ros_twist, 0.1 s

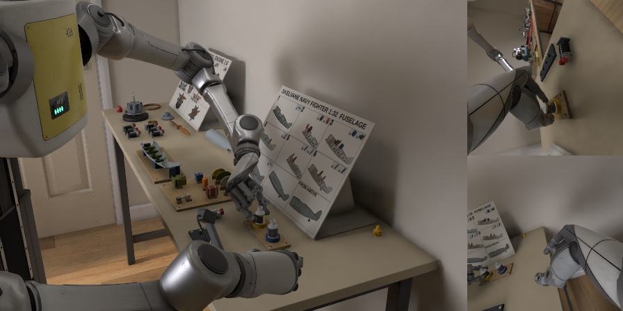R 552 -184 102, -4 82 -57, 100 5 0, 30, tips 13 19 134, 16 83 136, 7 47 80, -11 43 71. L 511 117 39, 55 -46 -70, 61 79 -4, 17, tips 15 -26 134, 16 -70 136, 7 -49 68, -11 -46 60. Base. Camera 561 -901 597, -10 92 -37, 100 10 -2

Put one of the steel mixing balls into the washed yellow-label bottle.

right_twist: {linear: {x: 0.000, y: 0.000, z: 0.000}, angular: {x: 0.00, y: 0.00, z: 0.00}}
right_gripper: {position: 0.030}
right_thumb: {thumb_x: 0.000, thumb_y: 0.000, thumb_z: 0.000}
right_index: {index_x: 0.000, index_y: 0.000, index_z: 0.000}
right_middle: {middle_x: 0.000, middle_y: 0.000, middle_z: 0.000}
right_ring: {ring_x: 0.000, ring_y: 0.000, ring_z: 0.000}
left_twist: {linear: {x: 0.000, y: 0.000, z: 0.000}, angular: {x: 0.00, y: 0.00, z: 0.00}}
left_gripper: {position: 0.031}
left_thumb: {thumb_x: -0.003, thumb_y: 0.023, thumb_z: 0.000}
left_index: {index_x: -0.002, index_y: -0.021, index_z: -0.001}
left_middle: {middle_x: 0.000, middle_y: 0.009, middle_z: 0.026}
left_ring: {ring_x: 0.000, ring_y: -0.002, ring_z: 0.012}
cmd_vel: {linear: {x: 0.000, y: 0.000}, angular: {z: 0.00}}
